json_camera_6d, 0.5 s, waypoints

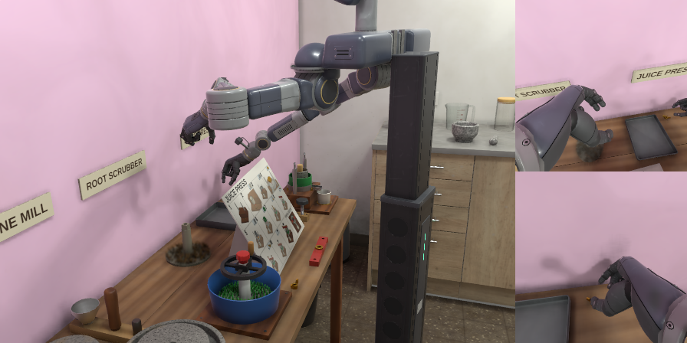R -128 41 1955, -32 95 -3, -66 -20 72, 18, tips 15 23 124, 15 70 126, 6 43 74, -10 40 66, -21 39 60. L -182 -101 1496, 12 67 73, 98 2 -19, 47, tips 15 -16 125, 24 -78 125, 6 -78 126, -10 -40 66, -21 -39 60. Base. Camera 725, -4 -95 -30
{"right": {"position": [-0.128, 0.041, 1.955], "rotation": [-0.678, -0.247, -0.692, -0.664, -0.198, 0.721], "gripper": 0.018, "thumb": [0.015, 0.023, 0.124], "index": [0.015, 0.070, 0.126], "middle": [0.006, 0.043, 0.074], "ring": [-0.010, 0.040, 0.066], "little": [-0.021, 0.039, 0.060]}, "left": {"position": [-0.182, -0.101, 1.496], "rotation": [0.143, -0.741, 0.656, 0.982, 0.025, -0.187], "gripper": 0.047, "thumb": [0.015, -0.016, 0.125], "index": [0.024, -0.078, 0.125], "middle": [0.006, -0.078, 0.126], "ring": [-0.010, -0.040, 0.066], "little": [-0.021, -0.039, 0.060]}, "base": [0.000, 0.000, 0.000]}

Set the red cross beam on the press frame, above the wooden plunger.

{"right": {"position": [-0.127, 0.096, 1.971], "rotation": [-0.678, -0.248, -0.692, -0.664, -0.198, 0.721], "gripper": 0.018, "thumb": [0.015, 0.023, 0.124], "index": [0.015, 0.070, 0.126], "middle": [0.006, 0.043, 0.074], "ring": [-0.010, 0.040, 0.065], "little": [-0.021, 0.039, 0.060]}, "left": {"position": [-0.180, -0.052, 1.511], "rotation": [0.143, -0.742, 0.655, 0.982, 0.024, -0.187], "gripper": 0.047, "thumb": [0.015, -0.016, 0.125], "index": [0.024, -0.078, 0.125], "middle": [0.006, -0.078, 0.126], "ring": [-0.010, -0.040, 0.066], "little": [-0.021, -0.039, 0.060]}, "base": [0.000, 0.000, 0.000]}
